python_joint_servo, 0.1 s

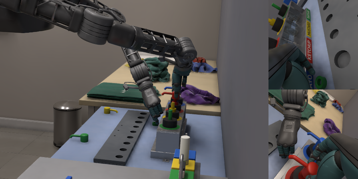R joints 71 3 -87 42 112 -60 -68, 599 73 174, -3 3 -100, -8 100 3, 20, tips 14 29 124, 24 65 125, 5 64 124, -11 43 56. L joints 57 48 -102 93 31 -18 7, 510 176 25, 33 14 -93, -37 93 0, 21, tips 15 -21 124, 16 -71 125, 6 -43 74, -10 -40 65. Torso joints 462. Base. Camera 712 -1510 559, -17 96 -23, 98 19 4
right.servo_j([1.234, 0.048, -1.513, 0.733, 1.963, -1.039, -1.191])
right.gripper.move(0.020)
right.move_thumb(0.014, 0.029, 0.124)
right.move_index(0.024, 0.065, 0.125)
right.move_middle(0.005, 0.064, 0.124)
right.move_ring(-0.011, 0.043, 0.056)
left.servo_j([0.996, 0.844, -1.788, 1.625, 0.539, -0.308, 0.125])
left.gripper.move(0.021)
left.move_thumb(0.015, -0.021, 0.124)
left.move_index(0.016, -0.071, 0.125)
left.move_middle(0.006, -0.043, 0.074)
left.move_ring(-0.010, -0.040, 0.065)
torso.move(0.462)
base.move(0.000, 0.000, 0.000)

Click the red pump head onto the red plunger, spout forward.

right.servo_j([1.219, 0.049, -1.521, 0.731, 1.957, -1.032, -1.195])
right.gripper.move(0.005)
right.move_thumb(0.019, 0.063, 0.109)
right.move_index(0.022, 0.048, 0.119)
right.move_middle(0.005, 0.047, 0.117)
left.servo_j([0.976, 0.838, -1.778, 1.610, 0.523, -0.301, 0.129])
left.gripper.move(0.023)
left.move_index(0.016, -0.074, 0.125)
left.move_middle(0.006, -0.044, 0.074)
torso.move(0.461)
